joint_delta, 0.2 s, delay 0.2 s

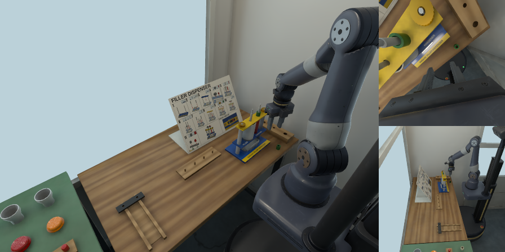R joints 34 15 117 0 49 -9, 306 -164 173, 0 0 -100, -42 -91 0, 42. Torso joints 527. Base. Camera -39 610 778, 62 -49 -62, -64 -77 -3

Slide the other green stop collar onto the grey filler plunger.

R585639509497353418500 B500500500
